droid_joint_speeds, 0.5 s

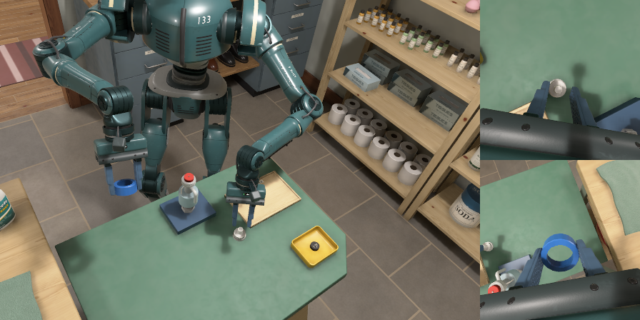R joints 90 19 -80 69 -109 78 -159, 646 -77 294, 44 11 -89, 45 -88 12, 52. L joints 50 40 -60 89 -136 74 43, 568 229 75, 40 0 -92, 0 -100 0, 34. Torso joints 448. Base. Camera 1240 127 1038, -69 7 -72, -2 99 11

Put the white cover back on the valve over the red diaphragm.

[0.00, 0.00, 0.00, 0.00, 0.00, 0.00, 0.00, 0.61, -0.09, -0.06, -0.04, -0.14, -0.08, -0.16, -0.01, 0.70, 0.000, 0.000, 0.000, 0.000]
